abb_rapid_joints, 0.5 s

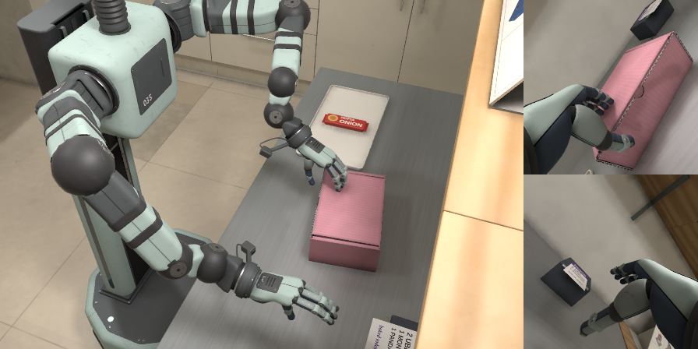R joints 121 42 3 99 -35 40 -58, 633 -340 956, 65 1 -76, 76 0 65, 81, tips 13 -11 103, 18 89 104, 3 90 105, -11 90 102. L joints 94 25 75 108 54 50 -27, 544 36 904, 25 -6 -97, -95 16 -26, 60, tips 13 -5 104, 18 -77 105, 3 -77 104, -11 -74 102. Torso joints 729. Base. Camera 752 -837 1779, -28 67 -69, 92 38 -1
T_ROB_R: MoveAbsJ [121.4,41.7,3.4,98.9,-35.4,39.5,-58.4], vmax, fine, tool0;
T_ROB_R: g_MoveTo 80.6;
T_ROB_R: Set_thumb [12.7,-10.9,103.1];
T_ROB_R: Set_index [18.0,89.1,104.2];
T_ROB_R: Set_middle [3.4,89.6,105.1];
T_ROB_R: Set_ring [-10.6,89.8,102.5];
T_ROB_L: MoveAbsJ [93.8,24.8,74.5,108.2,54.0,49.7,-26.9], vmax, fine, tool0;
T_ROB_L: g_MoveTo 60.0;
T_ROB_L: Set_thumb [12.6,-4.7,104.3];
T_ROB_L: Set_index [17.7,-77.1,105.4];
T_ROB_L: Set_middle [3.3,-77.4,104.1];
T_ROB_L: Set_ring [-10.6,-74.4,102.0];
Set_torso [729.1];
Set_base [0.0,0.0,0.0];

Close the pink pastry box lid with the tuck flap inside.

T_ROB_R: MoveAbsJ [121.1,41.6,3.7,98.4,-34.9,39.7,-57.7], vmax, fine, tool0;
T_ROB_R: Set_thumb [12.5,-10.9,103.3];
T_ROB_R: Set_index [17.9,88.3,103.9];
T_ROB_R: Set_middle [3.4,89.2,105.1];
T_ROB_L: MoveAbsJ [93.1,24.6,73.7,107.2,52.1,49.5,-28.4], vmax, fine, tool0;
T_ROB_L: g_MoveTo 54.6;
T_ROB_L: Set_thumb [12.8,-5.0,104.3];
T_ROB_L: Set_index [17.7,-72.5,105.2];
T_ROB_L: Set_middle [3.9,-70.4,106.3];
T_ROB_L: Set_ring [-10.6,-74.7,102.0];
